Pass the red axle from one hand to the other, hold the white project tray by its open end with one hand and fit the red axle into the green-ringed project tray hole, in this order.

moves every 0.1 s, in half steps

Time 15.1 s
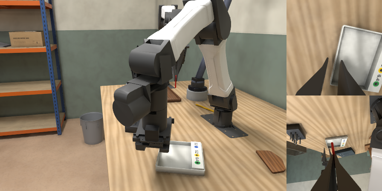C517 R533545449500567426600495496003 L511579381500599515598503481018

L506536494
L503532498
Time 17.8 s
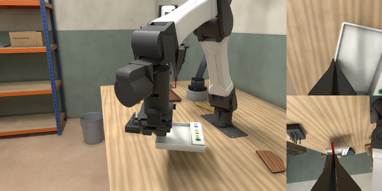C517 R533545449500567426600495496003 L511569383499599514598503482002

L501476598504472499500
L502490611504468499500
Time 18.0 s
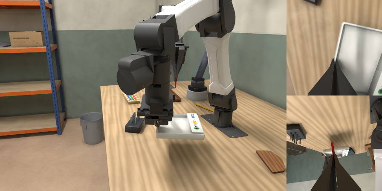C517 R533545449500567426600495496003 L510566392498599515600503491002

L502496614503466501500
L501498613503468501500
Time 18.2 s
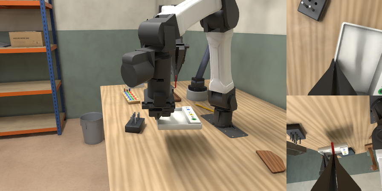C517 R533545449500567426600495496003 L510565400497599515600504499002

L499498614504468499500
L495496611504468499500
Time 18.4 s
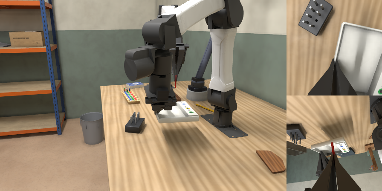C517 R533545449500567426600495496003 L510565413494599515599504512002

L493494613504466499500
L495494611503466501500
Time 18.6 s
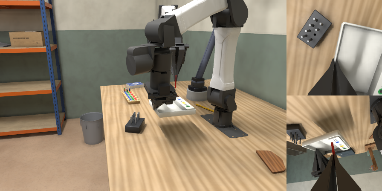C517 R533545449500567426600495496003 L509565423493599515597504522002

L497496608504468499500
L500500594504474499500
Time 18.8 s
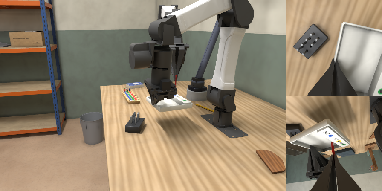C517 R533545449500567426600495496003 L509564433491598515595504532002

L503502577504478499500
L503500555503484501500
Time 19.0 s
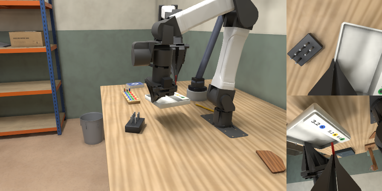C517 R533545449500567426600495496003 L509564439490598515593503538002

L502500535
L499500517500496500500
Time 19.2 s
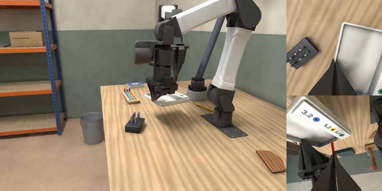C517 R533545449500567426600495496003 L509565444489598516591503542002

hold
hold
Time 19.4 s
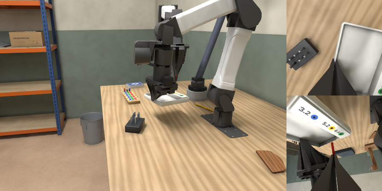C517 R533545449500567426600495496003 L509565445489598515590503542002

R503502493
R508504490496498501500
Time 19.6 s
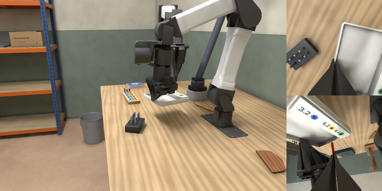C517 R533545449500567426600496497003 L509565445489598515590503542002

R516506484493496500500
R526510481492494498500
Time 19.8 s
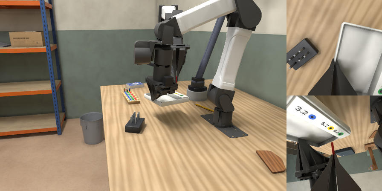C517 R534546448501566425600495497003 L509565445489598515590503542002

R525512483492494498500
R518514488493496497500
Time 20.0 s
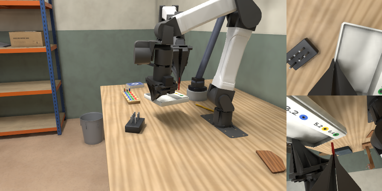C517 R537547446503564423600495499003 L509565445489598515590503542002

R510512493
R505506497
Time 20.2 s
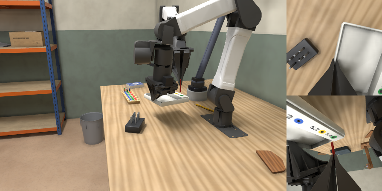C517 R538548446504563422600494500003 L509565445489598515590503542002

hold
hold
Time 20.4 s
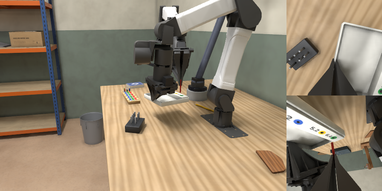C517 R538548446504563422600495500003 L509565445489598515590503542002

hold
R503502498
R505502497
R507504496
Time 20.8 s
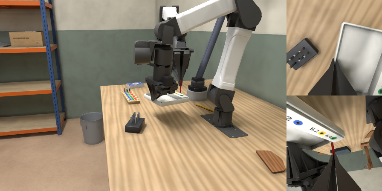C517 R538549446504563422600495500003 L509565445489598515590503542002

R508504494
R507502493
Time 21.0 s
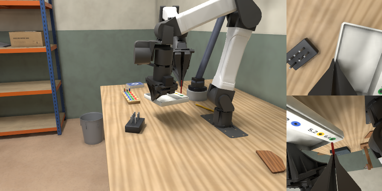C517 R539549446504563422600494500003 L509565445489598515590503542002

R506502494
R504500495
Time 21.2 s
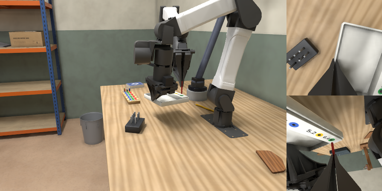C517 R539549445504563422600494501003 L509565445489598515590503542002

hold
R502498496
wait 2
R499500496
R498500497
R497498495
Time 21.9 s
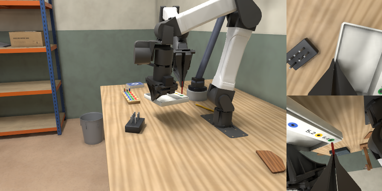C517 R539549445504563422600494501003 L509565445489598515590503542002

R497498495
hold
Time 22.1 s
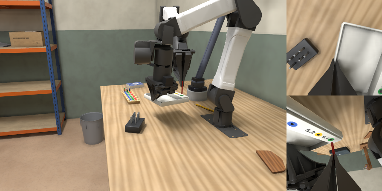C517 R538549445504563422600494500003 L509565445489598515590503542002

hold
R499500498
hold
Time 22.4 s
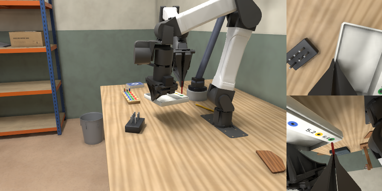C517 R538549445504563422600494500003 L509565445489598515590503542002

hold
R501504497
R499506498
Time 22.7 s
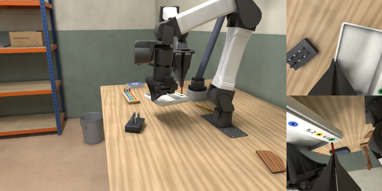C517 R538550445504563422600494500003 L509565445489598515590503542002

R499510498
R499514498
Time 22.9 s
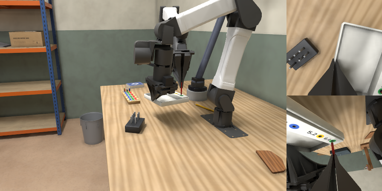C517 R538551445504563422600494500003 L509565445489598515590503542002

R501514497
R503512498
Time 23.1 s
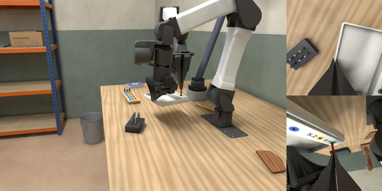C517 R538551445504562422600494500003 L509565445489598515590504542002

R502512499
hold
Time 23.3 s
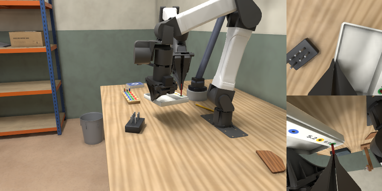C517 R538552445504562422600494500003 L509565445489598515590504542002

R502506499
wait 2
R502506499
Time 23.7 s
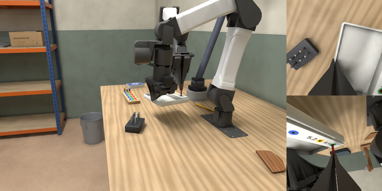C517 R538552445504562422600494500003 L509565445489598515590504542002

R502508499
R501512497
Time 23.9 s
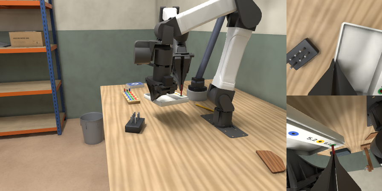C517 R538553445504562422600494500003 L509565445489598515590504542002

R501514497
R502514499
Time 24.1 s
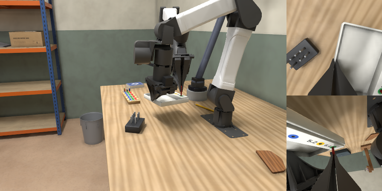C517 R538554445504563422600494500003 L509565445489598515590504542002

R502512499
R499510498
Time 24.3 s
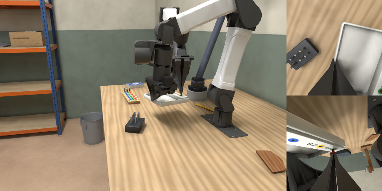C517 R538555445504563422600494500003 L509565445489598515590504542002

R499508498
hold
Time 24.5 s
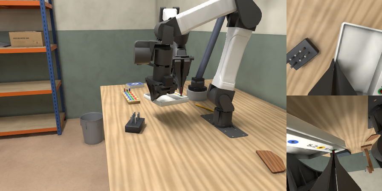C517 R538555445504562422600494500003 L509565445489598515590504543002

hold
R501504502500500500517
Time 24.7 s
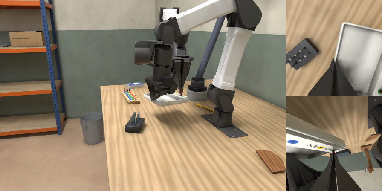C517 R538555445504562422600494500003 L509565444489598515590504543002

hold
R500504500
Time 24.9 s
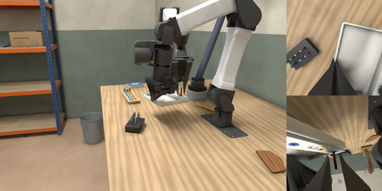C517 R538556445504562422600494500020 L509565444489598515590504543002

hold
hold
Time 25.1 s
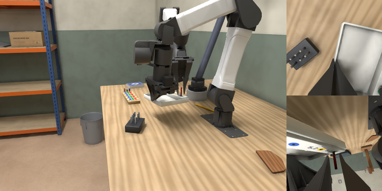C517 R538556445504562422600494500020 L509565444489598515590504543002

hold
R501494504
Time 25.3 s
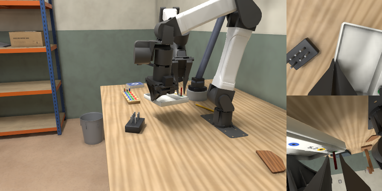C517 R538556445504562422600494500020 L509565444489598515590504543002

R501484512
R499470524
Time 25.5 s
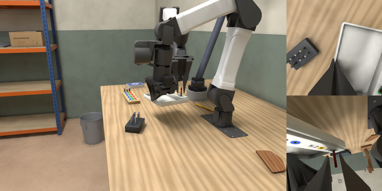C517 R538554446504562422600494500020 L509565444489598515590504543002

R498460540 L501498502
R496458565 L502498492502502499500
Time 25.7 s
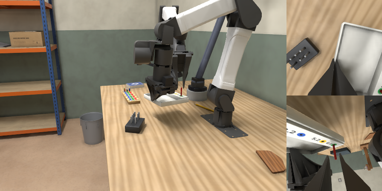C517 R538550450504562421600494500020 L509565444489598515590504543002

R494464585 L500500478502506499500
R495470590 L502500456502512499500
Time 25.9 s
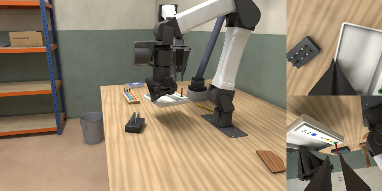C517 R537547458504562422600494500020 L509565441489598515591504541002

R498476583 L504500437502518499500
R498482566 L504500416502526499500
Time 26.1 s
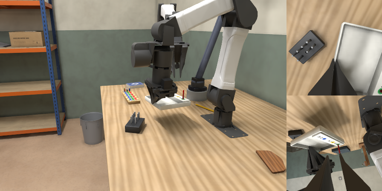C517 R537544465504562421600494500020 L509565435491598515594504535002

R498490544 L503500404502530499500
R499496524 L504500398500532500500
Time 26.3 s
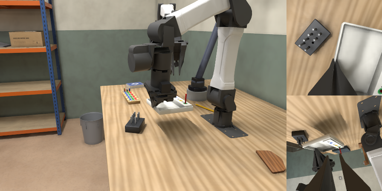C517 R537544469503562422600494500020 L509565425492599515597504525002

L506498397500532500500
L509500395501530497500
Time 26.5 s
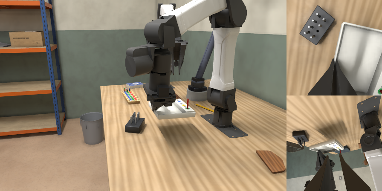C517 R537543469503562421600494500020 L509565415493599515599505515002

L512500391501530497500
R501500504 L514500392501532497500
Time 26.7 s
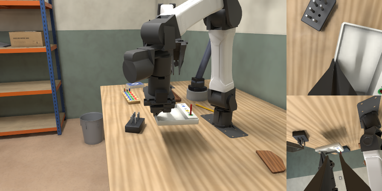C517 R537543469503562421600494500020 L510566404495599515600505505002

L514500395499532498500
L513502393499532496500
